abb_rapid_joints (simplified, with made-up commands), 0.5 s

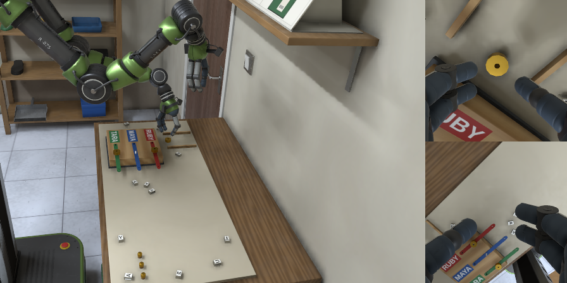R joints 9 37 99 30 -107 131, 663 -277 438, 10 -14 -99, -60 -80 5, 36, tips 0 -27 145, 12 26 146, -12 26 146. L joints -10 24 56 33 -54 124, 636 74 72, -1 0 -100, 60 -80 -1, 36, tips 0 27 146, 12 -26 147, -12 -26 147. Torso joints 838. Base. Camera 322 -1465 957, 28 82 -51, 96 -27 10
T_ROB_R: MoveAbsJ [8.9,36.9,99.3,29.6,-107.0,131.0], v10, fine, tool0;
T_ROB_R: g_MoveTo 36.2;
T_ROB_R: Set_thumb [0.0,-27.2,145.0];
T_ROB_R: Set_index [11.5,26.4,146.4];
T_ROB_R: Set_middle [-11.5,25.8,146.5];
T_ROB_L: MoveAbsJ [-9.9,24.5,55.6,33.1,-53.9,123.6], v10, fine, tool0;
T_ROB_L: g_MoveTo 35.6;
T_ROB_L: Set_thumb [0.0,26.8,145.6];
T_ROB_L: Set_index [11.5,-25.8,146.8];
T_ROB_L: Set_middle [-11.5,-25.9,146.8];
Set_torso [837.5];
Set_base [0.0,0.0,0.0];

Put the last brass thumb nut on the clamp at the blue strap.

T_ROB_R: g_MoveTo 36.3;
T_ROB_R: Set_thumb [0.0,-27.3,145.0];
T_ROB_R: Set_index [11.5,26.3,146.5];
T_ROB_R: Set_middle [-11.5,25.5,146.4];
T_ROB_L: MoveAbsJ [-10.6,24.3,55.6,31.3,-51.3,126.9], v20, fine, tool0;
T_ROB_L: g_MoveTo 35.9;
T_ROB_L: Set_thumb [0.0,27.4,146.2];
T_ROB_L: Set_index [11.5,-26.5,147.0];
T_ROB_L: Set_middle [-11.5,-26.3,146.9];
Set_base [0.0,-0.1,0.0];
